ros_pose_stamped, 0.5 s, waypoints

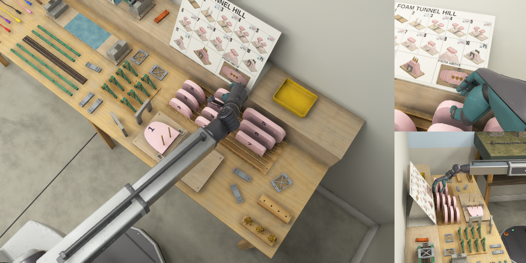R 960 34 146, 23 51 -83, 97 -6 23, 34, tips 15 23 122, 21 72 123, 4 72 123, -12 73 119, -28 75 108. Base. Camera 381 -296 1386, 27 23 -93, 66 -76 0
pose: {position: {x: 0.9597, y: 0.0335, z: 0.1461}, orientation: {x: -0.676, y: -0.677, z: -0.272, w: 0.105}}
gripper: {position: 0.0343}
thumb: {thumb_x: 0.0148, thumb_y: 0.0227, thumb_z: 0.1218}
index: {index_x: 0.0213, index_y: 0.0717, index_z: 0.1227}
middle: {middle_x: 0.0042, middle_y: 0.0724, middle_z: 0.1231}
ring: {ring_x: -0.0124, ring_y: 0.0727, ring_z: 0.1194}
little: {little_x: -0.0278, little_y: 0.0746, little_z: 0.1077}
base: {forward: 0.0000, left: 0.0000, turn_left: 0.000}

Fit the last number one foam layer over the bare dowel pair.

pose: {position: {x: 0.9574, y: 0.0318, z: 0.1252}, orientation: {x: -0.676, y: -0.680, z: -0.267, w: 0.099}}
gripper: {position: 0.0266}
thumb: {thumb_x: 0.0148, thumb_y: 0.0277, thumb_z: 0.1218}
index: {index_x: 0.0213, index_y: 0.0687, index_z: 0.1227}
middle: {middle_x: 0.0042, middle_y: 0.0664, middle_z: 0.1231}
ring: {ring_x: -0.0124, ring_y: 0.0677, ring_z: 0.1194}
little: {little_x: -0.0278, little_y: 0.0706, little_z: 0.1077}
base: {forward: 0.0000, left: -0.0001, turn_left: 0.000}
